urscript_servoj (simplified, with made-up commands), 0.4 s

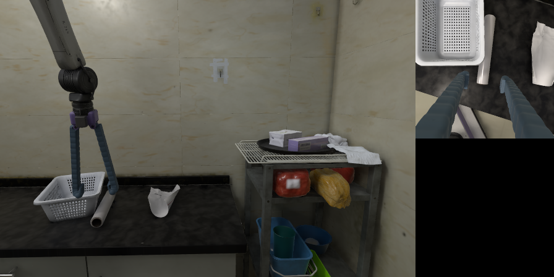R joints 54 35 120 9 17 -29, 422 -515 151, 12 -9 -99, -56 -83 1, 94. Torso joints 208. Camera -461 -223 489, 69 -71 -17, -72 -69 -1
servoj([0.9498, 0.6114, 2.0929, 0.1626, 0.2941, -0.5137])
rq_move(129)
set_torso([0.208])

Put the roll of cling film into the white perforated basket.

servoj([0.9412, 0.6062, 2.1027, 0.1660, 0.3075, -0.5208])
